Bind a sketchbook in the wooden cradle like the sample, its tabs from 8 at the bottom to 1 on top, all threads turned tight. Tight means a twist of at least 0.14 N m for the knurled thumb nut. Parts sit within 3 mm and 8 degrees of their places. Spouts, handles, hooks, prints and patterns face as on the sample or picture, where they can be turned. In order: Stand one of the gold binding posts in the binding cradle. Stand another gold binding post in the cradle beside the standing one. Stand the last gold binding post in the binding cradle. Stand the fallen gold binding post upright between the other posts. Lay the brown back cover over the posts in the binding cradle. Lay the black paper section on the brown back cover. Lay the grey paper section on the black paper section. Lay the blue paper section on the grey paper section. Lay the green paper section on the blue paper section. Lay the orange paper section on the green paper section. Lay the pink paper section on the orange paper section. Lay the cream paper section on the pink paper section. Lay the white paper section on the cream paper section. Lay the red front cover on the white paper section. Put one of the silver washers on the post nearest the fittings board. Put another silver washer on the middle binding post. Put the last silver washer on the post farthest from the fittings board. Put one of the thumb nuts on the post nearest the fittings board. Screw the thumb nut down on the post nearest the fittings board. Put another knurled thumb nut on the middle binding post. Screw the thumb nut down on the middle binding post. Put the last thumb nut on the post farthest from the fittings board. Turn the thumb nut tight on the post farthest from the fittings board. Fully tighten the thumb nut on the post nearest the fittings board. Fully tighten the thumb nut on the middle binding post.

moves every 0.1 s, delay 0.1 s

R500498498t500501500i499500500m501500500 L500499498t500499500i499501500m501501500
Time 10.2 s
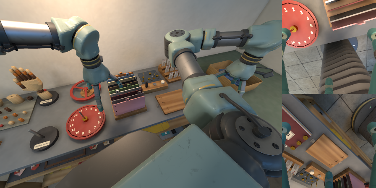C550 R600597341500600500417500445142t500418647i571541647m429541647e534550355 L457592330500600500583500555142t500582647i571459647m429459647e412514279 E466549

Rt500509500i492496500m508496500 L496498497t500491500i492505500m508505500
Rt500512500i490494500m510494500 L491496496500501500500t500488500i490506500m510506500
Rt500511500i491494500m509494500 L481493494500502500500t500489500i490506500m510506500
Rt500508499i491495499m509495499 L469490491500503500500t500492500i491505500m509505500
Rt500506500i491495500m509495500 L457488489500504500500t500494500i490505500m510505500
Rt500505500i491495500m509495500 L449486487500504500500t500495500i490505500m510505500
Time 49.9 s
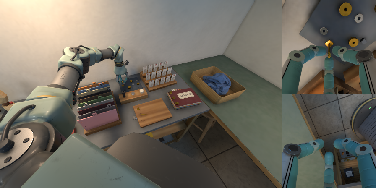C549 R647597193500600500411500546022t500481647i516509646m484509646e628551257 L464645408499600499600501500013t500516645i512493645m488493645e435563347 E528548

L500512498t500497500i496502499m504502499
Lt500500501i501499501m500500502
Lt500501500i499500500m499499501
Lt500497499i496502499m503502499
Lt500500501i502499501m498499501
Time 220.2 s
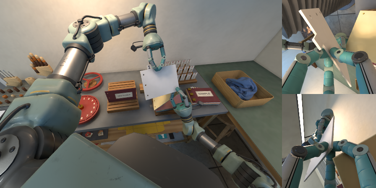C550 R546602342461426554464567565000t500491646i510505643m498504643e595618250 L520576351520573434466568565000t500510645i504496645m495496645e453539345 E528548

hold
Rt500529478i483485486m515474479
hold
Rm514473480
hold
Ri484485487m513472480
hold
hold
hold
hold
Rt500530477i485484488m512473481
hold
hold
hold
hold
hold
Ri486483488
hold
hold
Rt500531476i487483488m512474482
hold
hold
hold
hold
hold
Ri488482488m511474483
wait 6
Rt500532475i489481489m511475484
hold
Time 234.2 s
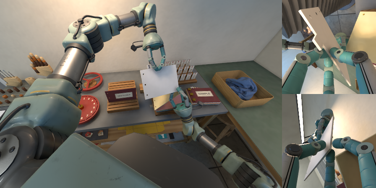C550 R547602342462426556464567565013t500485645i517506644m493507644e595619249 L520575352520573434466568565000t500510645i504496645m495496645e454539345 E528548

R509504501495505507500i497503500 L497490505
R511506501493507508500i496503500 L498493503
R512507502492508509500
R512509502491508510500i495503500
R513510502491508510500
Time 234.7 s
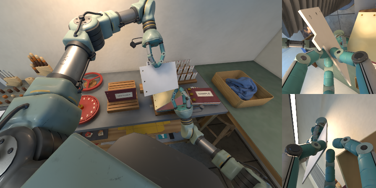C550 R552605343476428565463569562012t500485645i517506644m493507644e594623244 L519573354520573434466568565000t500510645i504496645m495496645e455537345 E528548

R512511502490508510500
R512511502490508510500i495504499
R511512502490507511500
R511512502490507511500i494505499
R511513503489506511500i494506499
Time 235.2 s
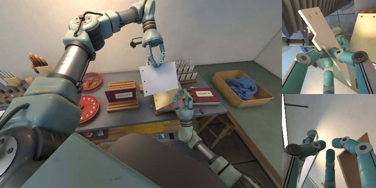C550 R557609345492435575461571558012t500485645i517505644m493507644e592626240 L519573354520573434466568565000t500510645i504496645m495496645e455537345 E528548

R510513503489506511500
R509513503489506511500
R507511502490505509500i495505499
R504507501493503506500
Ri495505499
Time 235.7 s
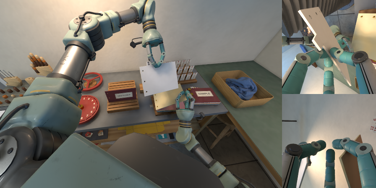C550 R563614347507447584455574550011t500485645i515507644m493507644e589630235 L519573354520573434466568565000t500510645i504496645m495496645e455537345 E528548

hold
hold
hold
R501505500496502504500
R503509501492503507500i496504499
R505512502489504510500
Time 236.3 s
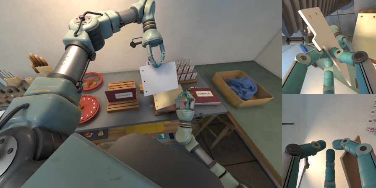C550 R564616347511451586454575548011t500485645i514507644m493507644e588631234 L519573354520573434466568565000t500510645i504496645m495496645e455537345 E528548

R505513502488504511500
R506514503488504511500i497504499
R505514503488504510500
R505515503488504510500
R505514503488504510500
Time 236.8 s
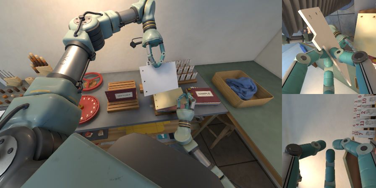C550 R567622349521466592447575540012t500485645i515507643m493507644e585634231 L519573354520573434466568565000t500510645i504496645m495496645e455537345 E528548

R505514503487503511500i497503500
R504513503487503510500e495502501
R504513503487502510500
R504512503488502510500i496502500
R505509500
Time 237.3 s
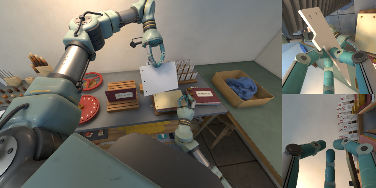C550 R570628350529487595438573529012t500485645i515508644m493507644e582635230 L519573354520573434466568565000t500510645i504496645m495496645e456537345 E528548

R506505497i497501500
R509502494498500502500
R511499493i498500499
R512494493
R511490493i500499500
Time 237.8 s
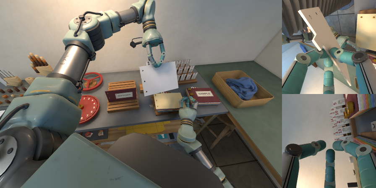C550 R574630349530494595435572525011t500485645i512509644m493507644e584635228 L519573354520573434466568565000t500510645i504496645m495496645e456537344 E528548

R508491495i502499501m497501501
Rt500498501i503499502m494502502
Ri502500502m493502502
Rt500497501m494502502
Ri501501501m495501501
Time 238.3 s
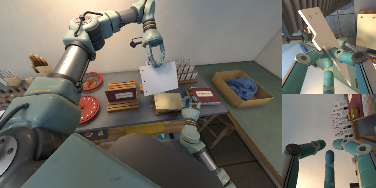C550 R576628348530494595435571525017t500483646i515508646m487509646e586634227 L519573354520573434466568565000t500510645i504496645m495496645e456537345 E528548

hold
hold
hold
R501499499
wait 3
R499495498500500501500
R496492497499499503500
R491490495496497508500
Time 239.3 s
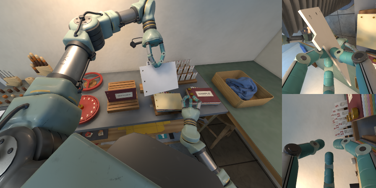C550 R576628348530494595435571525020t500482646i515509646m484509646e586634227 L519573354520573434466568565000t500510645i504496645m495496645e456537345 E528548

R486490492494495513500
R482494490493494517500
R479498489492493519500
R478502489491493520500
R478504489491493520500
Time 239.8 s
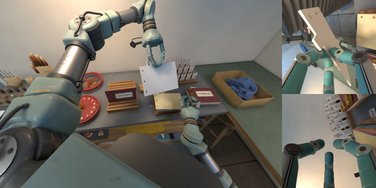C550 R569626345522509597419557514020t500482646i515509646m484509646e587634226 L519573354520573434466568565000t500510645i504496645m495496645e456537345 E528548

R478505489491493520500
R478505489491493520500
R478504489492493520500
R478504489492492520500
R479504489491492520500
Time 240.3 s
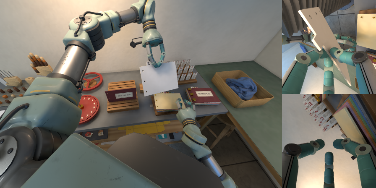C550 R559629341507526596405532499020t500482646i515509646m484509646e588634225 L519573354520573434466568565000t500510645i504496645m495496645e456537345 E528548

R479505489491493520500
R479505489491493520500
R479506489491493520500
R479506489491493520500
R479506489491492520500
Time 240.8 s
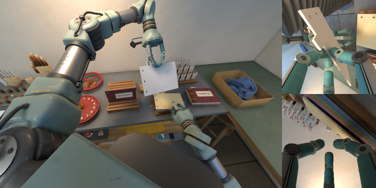C550 R551632337490536593401505487020t500482646i515509646m484509646e590633225 L519573354520573434466568565000t500510645i504496645m495496645e456537345 E528548

R479506489492492520500
R479506489492493520500
R480507490492493519500
R481506491492494518500
R485505493494495514500
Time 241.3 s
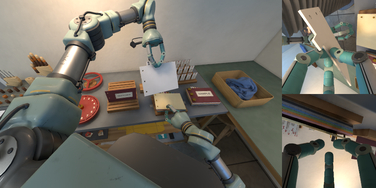C550 R540636332467542585407472478020t500482646i515509646m484509646e594631224 L519573354520573434466568565000t500510645i504496645m495496645e456537345 E528548

R490503494495496510500
hold
hold
hold
R499499499
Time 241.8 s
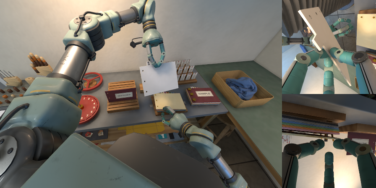C550 R537637331459542581412460476020t500482646i515509646m484509646e595630224 L519573354520573434466568565000t500510645i504496645m495496645e456537345 E528548

hold
hold
hold
R502497501499499500500t500495500i505503500m496502500
R503494505497499499500t500487500i512507500m488507500
R506490511493498498500t500479500i519511500m482510500
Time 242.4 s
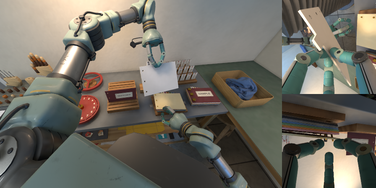C550 R537637331458542580412460475024t500480646i517510646m483510646e595630225 L519573354520573434466568565000t500510645i504496645m495496645e456537345 E528548

R508486517490497497500t500478500i520512500m480511500
R511484521488496496500
R511483522487495496500i508505500m492505500
R512484522487495496500
R511486522488495496500
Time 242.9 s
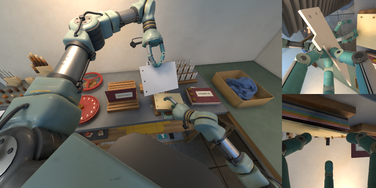C550 R540632339457556571411460477073t500456646i538522646m462522646e602620239 L519573354520573434466568565000t500510645i504496645m495496645e456537344 E528548

R511491522489496497500
R511496521490496497500
R511500521491496497500
R511502521492497497500
R510504520492497497500
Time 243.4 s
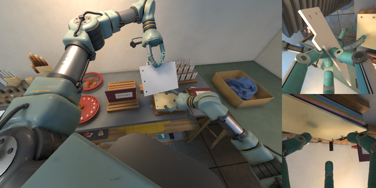C550 R546631349456569557411461478074t500455646i539523646m462522646e606605255 L519573354520573434466568565000t500510645i504496645m495496645e455537344 E528548

R509506517493498498500
R507507512495498498500
R505508507497499499500
R502507503
R501506501
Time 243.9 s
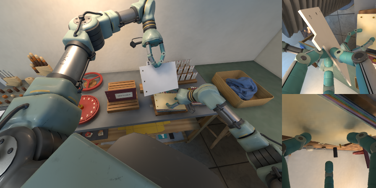C550 R548634354456574551410462478074t500455646i539523646m462522646e604601260 L519573354520573434466568565000t500510645i504496645m495496645e455536344 E528548

R500505499
R500505499
R500504498
R500503499
R501503499499499500500
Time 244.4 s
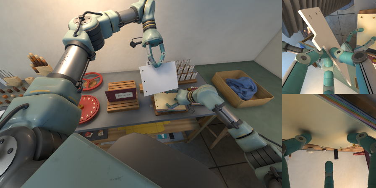C550 R548636355456574551410462478073t500456646i539523646m462522646e603602261 L519573354520573434466568565000t500510645i504496645m495496645e455537344 E528548

R502503501499497500500i501499501
R503503501500496500500t500498501
R503503502500496500500i501498501
R503503502500496500500
R503503502500496500500t500496501i502496500
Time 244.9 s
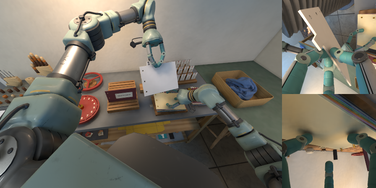C550 R549637356454574549411462474072t500458646i538525647m462522646e603601262 L519573354520573434466568565000t500510645i504496645m495496645e456537345 E528548

R503503502t500495501
Rt500494501i503495500
Rt500493501
Rt500493501
Rt500493501i503496500
Rt500493501
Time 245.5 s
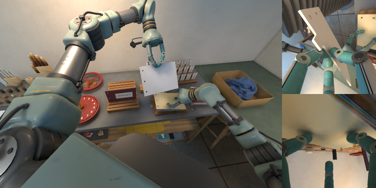C550 R550637356453574548412462472072t500457646i538523647m462522646e603601263 L519573354520573434466568565000t500510645i504496645m495496645e456537345 E528548

Ri503497500
Rt500496500i500501500
R499502498i499503500 L500498498
R495500497500499500500 L498493503
R490497495501498499500i499502500 L497488507
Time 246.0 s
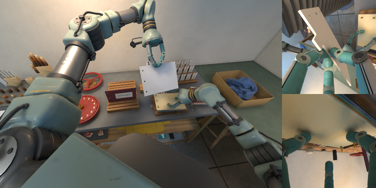C550 R550637356453574548412462472075t500454646i539522647m462522646e602601262 L519573354520573434466568565000t500510645i504496645m495496645e456536345 E528548

R483494493502496498500 L496484511
R476491491503494497500t500500501 L496484511
R473488491504494497500t500502500 L497488507
R472487491504495497500t500504500
R470491492
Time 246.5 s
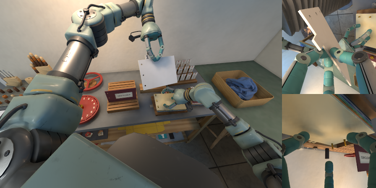C550 R541634353453574548412467465075t500453647i539522647m462522646e601601263 L518568359520573434466568565000t500510645i504496645m495496645e460532343 E528548

R469495494501498499500
R470499495
R474501497
R482506497
R489510498
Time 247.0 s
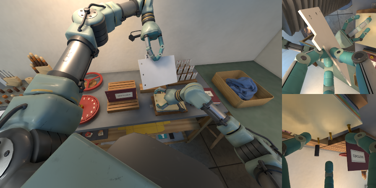C550 R529634352453574547413468463073t500455647i538522646m462522646e596602266 L518568359520573434466568565000t500510645i504496645m495496645e461532343 E528548

R495510499
R498508500
hold
hold
R500501498
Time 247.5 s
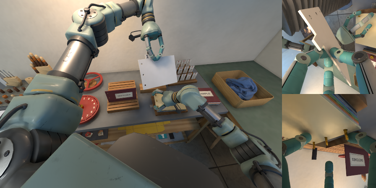C550 R528637352453574548413469463073t500455647i539522647m462522646e594604266 L518568359520573434466568565000t500510645i504496645m495496645e461532343 E528548

hold
hold
Rt500499500
hold
L500499496
hold
Rt500499500
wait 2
R503499498
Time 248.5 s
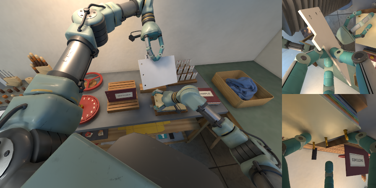C550 R528637352453574548413469463073t500455646i539522647m462522646e594604266 L518568359520573434466568565000t500510645i504496645m495496645e461532343 E528548

R505498498
R507497499
R508497499
R507498500
R506498499e499502499
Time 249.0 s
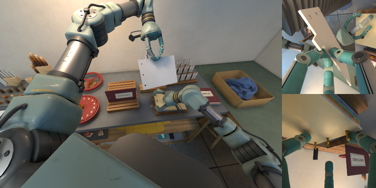C550 R530637352453574547413468463074t500455647i538523647m462522646e595604265 L518568359520573434466568565000t500510645i504496645m495496645e460532343 E528548

R505498499
R503499499500499500500
R501499499
hold
Ri501499500
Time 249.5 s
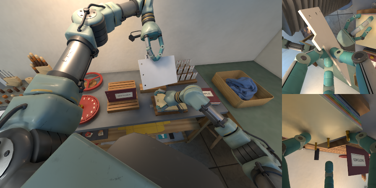C550 R531637352452574547413468462074t500455647i539523647m462522646e595604265 L518568359520573434466568565000t500510645i504496645m495496645e460532343 E528548

hold
hold
R498495497
R497492495501501500500
R499487491
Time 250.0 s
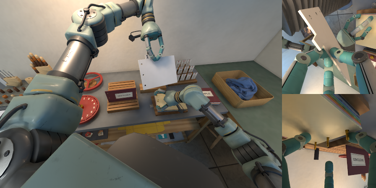C550 R531637352452574547413468462074t500455647i539522647m462522646e595604265 L518568359520573434466568565000t500510645i504496645m495496645e460532343 E528548

R504484486
R515485479
R525489473
R536495468
R542500465
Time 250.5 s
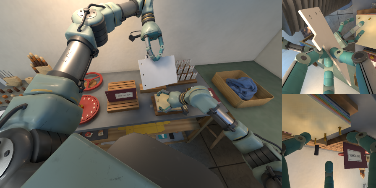C550 R536632345453574548413469463074t500455647i539522647m462522646e602603261 L518568359520573434466568565000t500510645i504496645m495496645e461532343 E528548

R546502464
R544504466
R535509473
R524516482
R513522491
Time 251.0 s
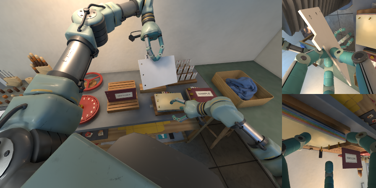C550 R553634332453574548413469463074t500455647i539522647m462522646e615602245 L518568359520573434466568565000t500510645i504496645m495496645e460532343 E528548

R506526497e493516490
R502524500
R500520500
R500511500
R500505499
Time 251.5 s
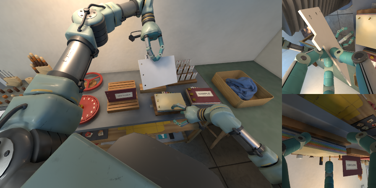C550 R555645331453574548413468462074t500455647i539522647m462522646e614608240 L518568359520573434466568565000t500510645i504496645m495496645e460532343 E528548

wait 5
R499498499
hold
hold
hold
R499499503
R499500507
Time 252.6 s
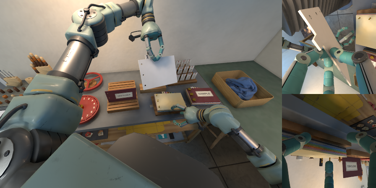C550 R555645331453574548413469463074t500455647i539522647m462522646e614608240 L518568359520573434466568565000t500510645i504496645m495496645e460532343 E528548

R498501508
R498500507
R498499505
R499499503
R499499503
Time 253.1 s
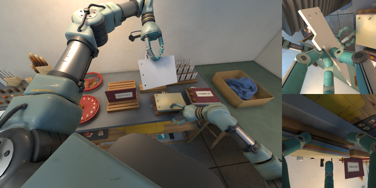C550 R555646334453574548413468463074t500455646i539522647m462522646e612608242 L518568359520573434466568565000t500510645i504496645m495496645e460532343 E528548

R499499503t500501500
hold
hold
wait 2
R498498501
R498498502
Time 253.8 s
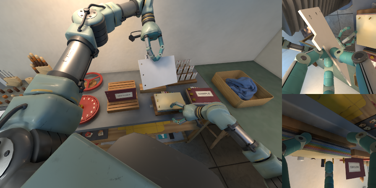C550 R555646335453574548413469463074t500455646i539522647m462522646e612608243 L518568359520573434466568565000t500510645i504496645m495496645e460532343 E528548

Rt500500501
R499498502
hold
Rt500499500
R499499500
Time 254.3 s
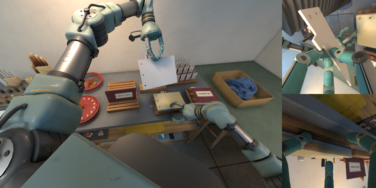C550 R555645336453574548413469463074t500455647i539522647m462522646e611608244 L518568359520573434466568565000t500510645i504496645m495496645e460532343 E528548

hold
hold
hold
R502498496t500500499
R506497493
R517497492
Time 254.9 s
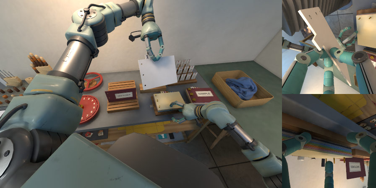C550 R555645336453574548413469463074t500455647i539522647m462522646e612608243 L518568359520573434466568565000t500510645i504496645m495496645e460532343 E528548

R527497494
R536498499
R537498505
R527500515
R514500523
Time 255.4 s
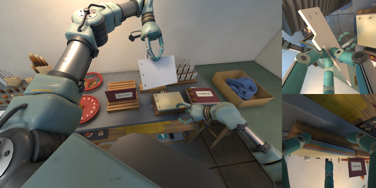C550 R567645336453574548413468463074t500455646i539522647m462522646e616605241 L518568359520573434466568565000t500510645i504496645m495496645e460532343 E528548

R503500526
R498500523
R495500515
R495500507
R495499501500500500500
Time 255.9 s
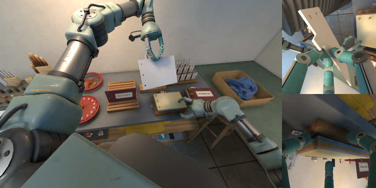C550 R568646345452574548413468462074t500455646i539522647m462522646e612604248 L518568359520573434466568565000t500510645i504496645m495496645e460532343 E528548

R497499499
hold
hold
hold
R498499498
R498498497
